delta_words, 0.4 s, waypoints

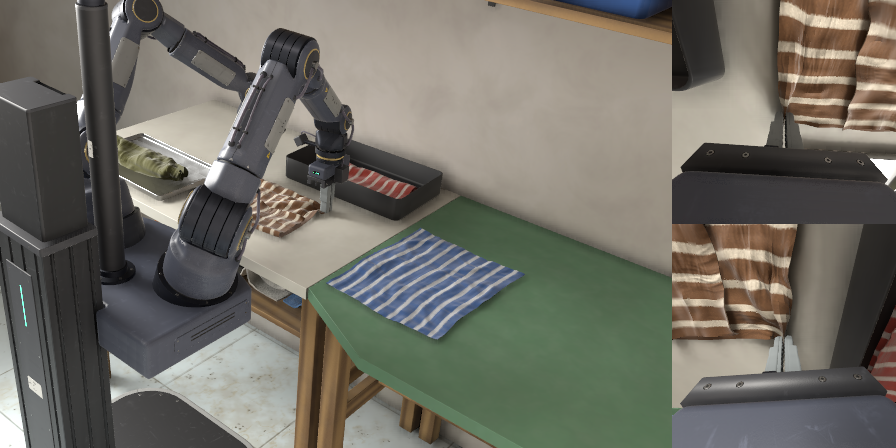R 36 902 1706, -1 100 -2, 52 2 85, 2. L -160 902 1856, -1 100 -1, -64 -2 -77, 3. Base. Camera 919, 3 49 87, 100 -7 0

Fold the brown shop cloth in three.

R up 12 tipaway 0 close 2 L up 13 close 3
